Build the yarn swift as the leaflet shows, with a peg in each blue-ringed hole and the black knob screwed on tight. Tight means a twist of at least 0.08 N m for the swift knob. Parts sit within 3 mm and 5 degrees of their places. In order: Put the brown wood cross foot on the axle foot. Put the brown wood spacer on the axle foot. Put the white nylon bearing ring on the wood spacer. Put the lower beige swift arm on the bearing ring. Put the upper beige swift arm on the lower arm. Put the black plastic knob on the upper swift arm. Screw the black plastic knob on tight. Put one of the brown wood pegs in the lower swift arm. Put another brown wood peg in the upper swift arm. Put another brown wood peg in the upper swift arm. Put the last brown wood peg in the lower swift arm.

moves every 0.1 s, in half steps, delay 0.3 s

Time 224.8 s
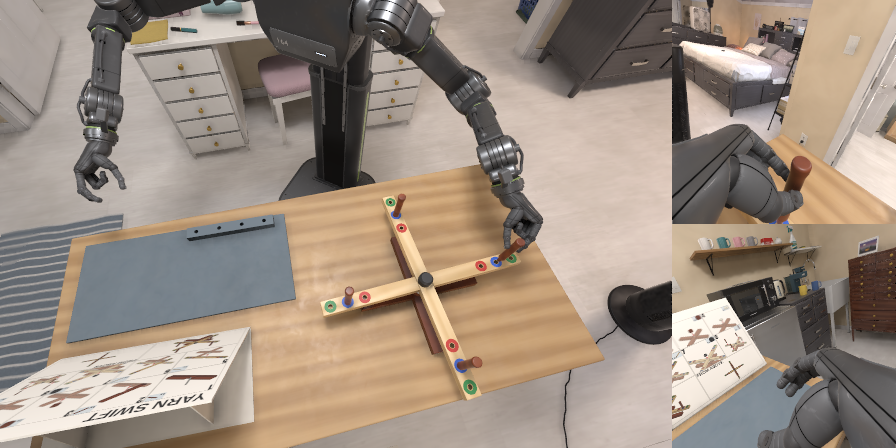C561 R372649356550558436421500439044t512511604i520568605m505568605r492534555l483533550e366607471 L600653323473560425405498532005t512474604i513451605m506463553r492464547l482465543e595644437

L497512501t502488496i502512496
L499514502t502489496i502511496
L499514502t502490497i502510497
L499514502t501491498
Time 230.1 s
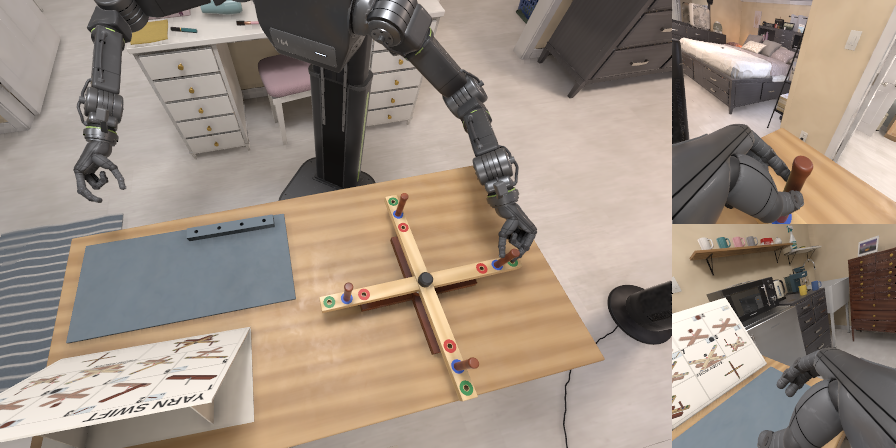C561 R372649356550558436421500439044t512511604i520568605m505568605r492534555l483533550e366607471 L600660320472560425405497532005t513475605i513451605m505463555r491464549l482465544e593646436

L499498502
Lt501487496
Lt501488497i502513496
Lt501489497i502512496r500499500
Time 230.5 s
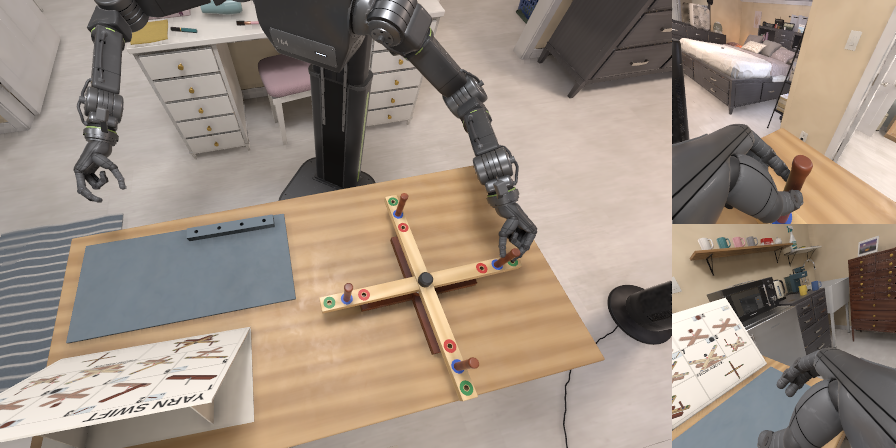C561 R372649356550558436421500439044t512511604i520568605m505568605r492534555l483533550e366607471 L600660321472560425405497532005t513474604i513451606m505462553r492464548l482465543e593647436

Lt501492498i501509497
Lt500497499i500503499r500500499
Lt500500499i500499500r500501500
Lt500501500i500499500
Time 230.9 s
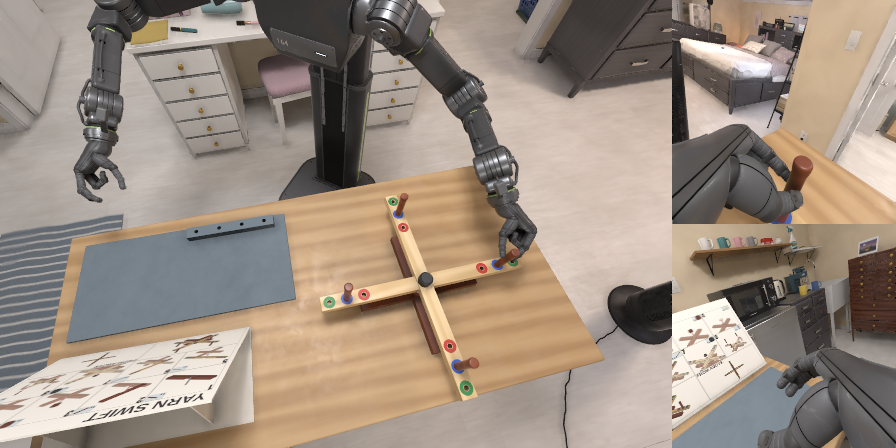C561 R372649356550558436421500439044t512511604i520568605m505568605r492534555l483533550e366607471 L600660320472560425405497532005t513474605i513451606m505462553r492464547l482465543e593647436

Lt500501500i500498500
Lt500502500i499498499
Lt500505500i499493499m500500501r500500501l500500501
Lm500499503r500502502l501502502
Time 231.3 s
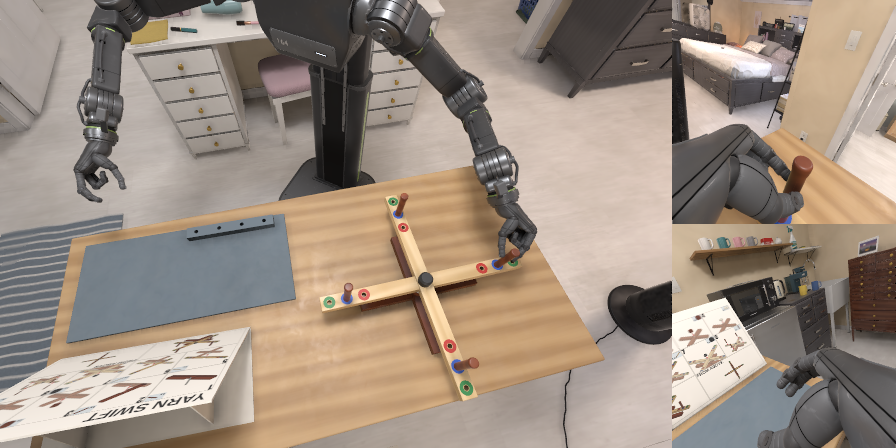C561 R372649356550558436421500439044t512511604i520568605m505568605r492534555l483533550e366607471 L600660320472560425405497532007t512476604i513449606m505462553r492465547l482465543e593647436

Lt501502500m500500504r500501505l500501504
Lm500501507r500501504l500501503
L501496504t500499500
L506486517m500500503r500500502l500500501
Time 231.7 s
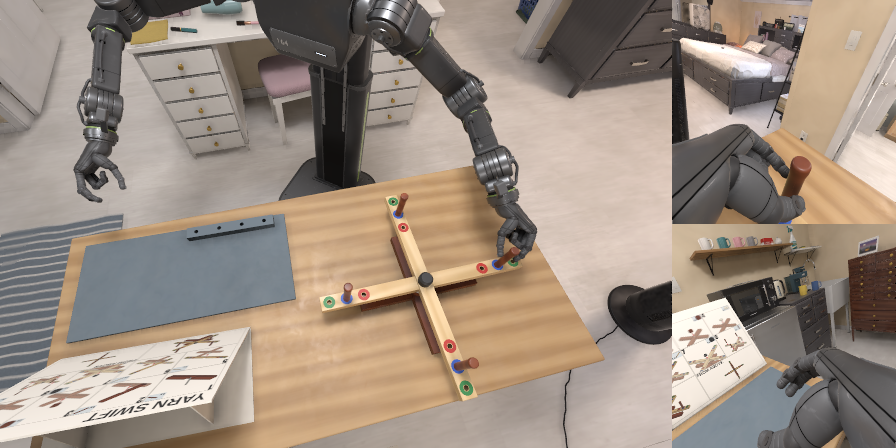C561 R372649356550558436421500439044t512511604i520568605m505568605r492534555l483533550e366607471 L600660320472560425405497532014t512480604i512444605m505462554r492465548l482466544e593647436

L513474535t500503500i501497500m500500502l501500501
L524456551t500509500i500491500r500500502l501500501
L539444561t500512500i500488500r500500502l500500501e519474552
L561440550498500499500m500500501l500500501e525466543
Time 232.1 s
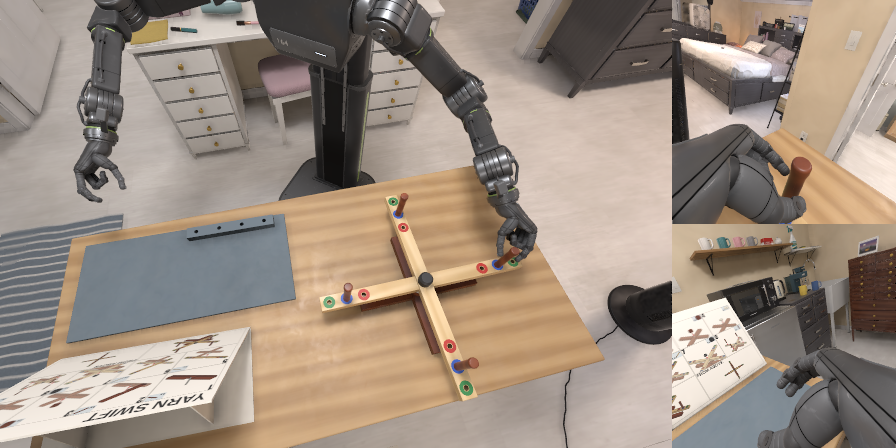C561 R372649356550558436421500439044t512511604i520568605m505568605r492534555l483533550e366607471 L600659321472560425405497532015t513480604i512442605m505463560r492466552l482467547e593646436

L582442532l500500501e529458525
L608444512496500499500r500500501l500500501e532452505
L628444498l500500501e535446491
L635444492494500498500e535442481
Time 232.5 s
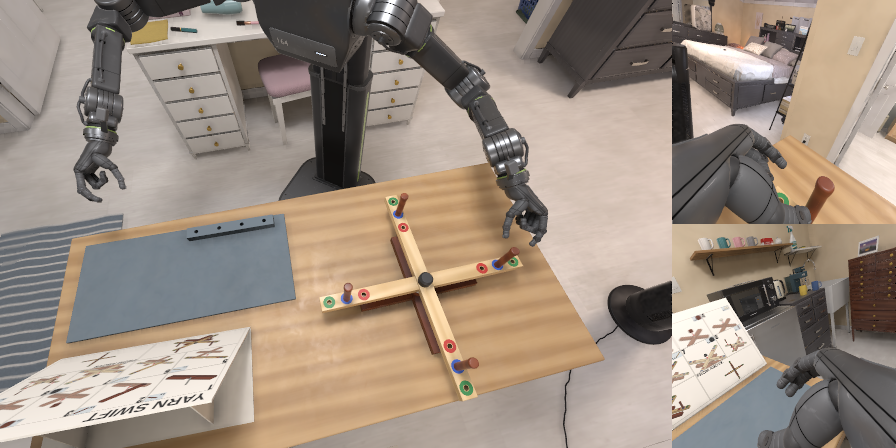C561 R372649356550558436421500439044t512511604i520568605m505568605r492534555l483533550e366607471 L606652329473560425405497532031t513490604i512431605m505463562r492466555l482467548e596643444

L629446492
L605456493494498498500
L578466496
L548478498497498497500
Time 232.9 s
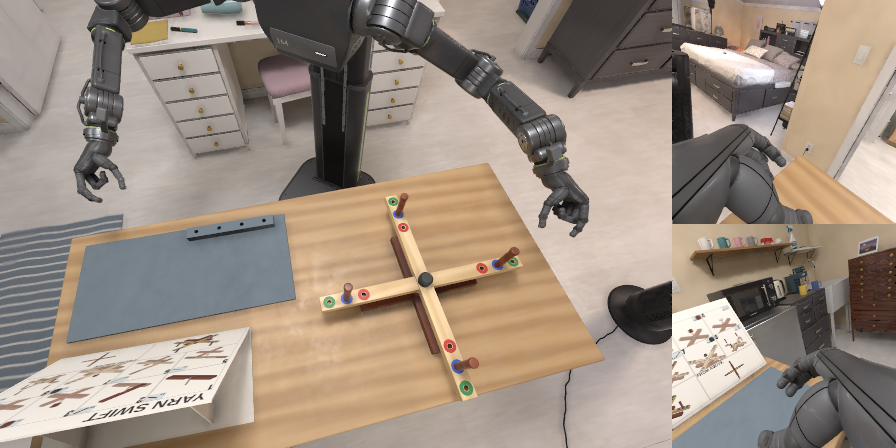C561 R372649356550558436421500439044t512511604i520568605m505568605r492534555l483533550e366607471 L624644329472559424406498533033t513492604i512429605m505463562r492466556l482467549e601635444

hold
hold
hold
hold
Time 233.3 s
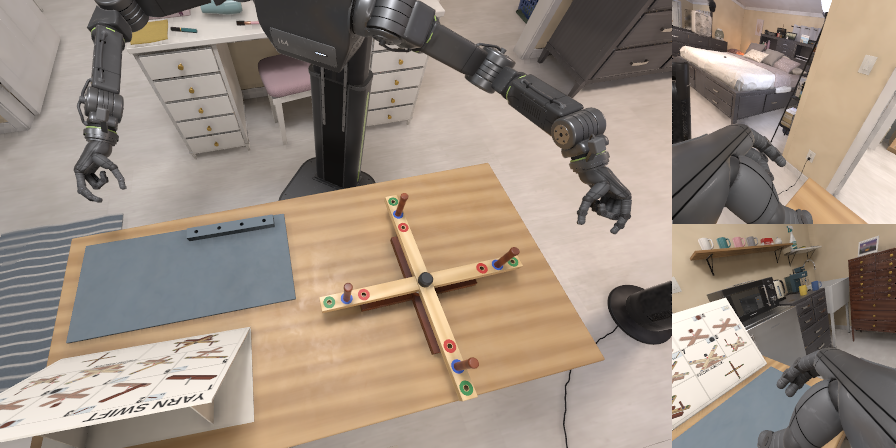C561 R372649356550558436421500439044t512511604i520568605m505568605r492534555l483533550e366607471 L638638328473557423406499533033t513492604i512429605m505463562r492466556l482467550e604629440

hold
hold
hold
L501498504
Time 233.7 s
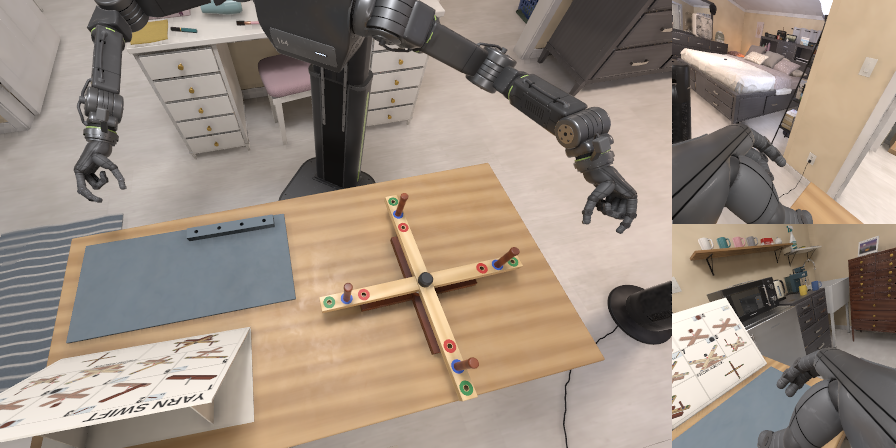C561 R372649356550558436421500439044t512511604i520568605m505568605r492534555l483533550e366607471 L639637328473557423405500533033t513492604i512429605m505463562r492466556l482467550e604629440

hold
hold
hold
L499498502
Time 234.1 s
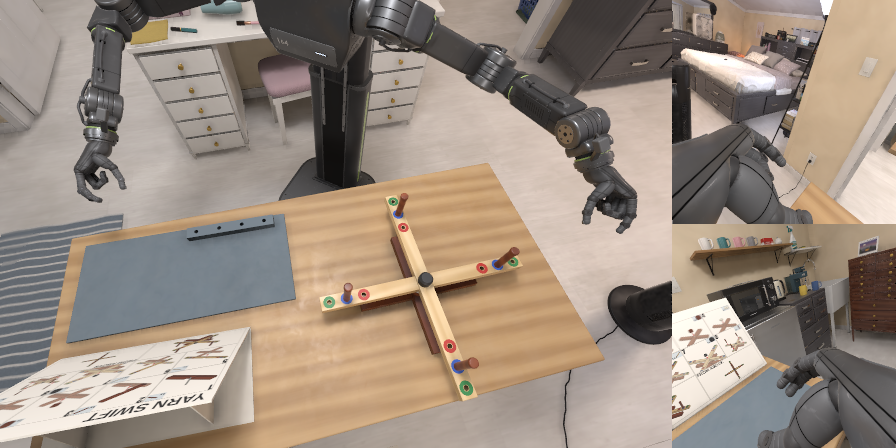C561 R372649356550558436421500439044t512511604i520568605m505568605r492534555l483533550e366607471 L639637328473557422405500532033t513492604i512429605m505463562r492466556l482467550e604629440

hold
hold
hold
hold
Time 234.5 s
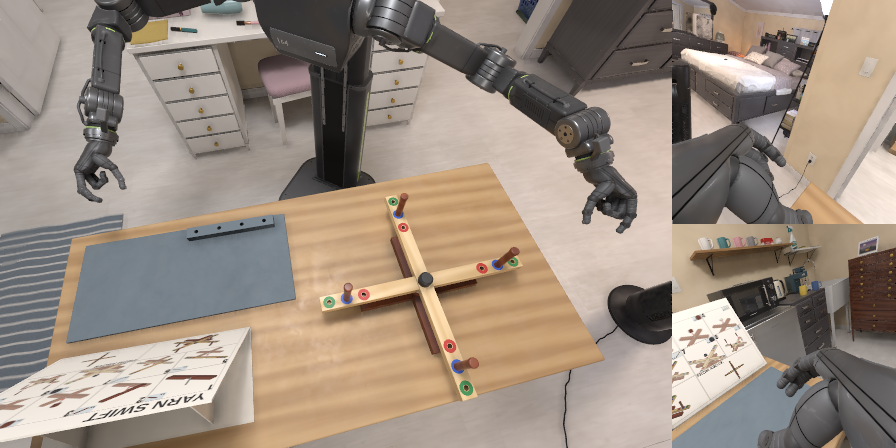C561 R372649356550558436421500439044t512511604i520568605m505568605r492534555l483533550e366607471 L639637328474557422405500532033t513492604i512429605m505463562r492466556l482467550e604629440

done
